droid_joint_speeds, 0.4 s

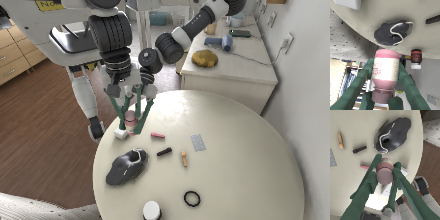R joints 136 -3 -99 89 -81 13 19, 520 31 197, 0 -1 -100, -29 -96 1, 34. L joints -56 147 53 128 1 -44 93, 528 20 137, 52 -62 -59, 77 64 0, 40. Torso joints 341. Camera 912 -50 570, -64 34 -69, 49 87 -2

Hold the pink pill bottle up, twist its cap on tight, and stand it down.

[-0.03, 0.01, 0.02, 0.00, -0.02, -0.04, 1.61, 0.81, -0.01, 0.00, 0.00, -0.01, 0.01, 0.00, -0.01, 0.75, 0.004]
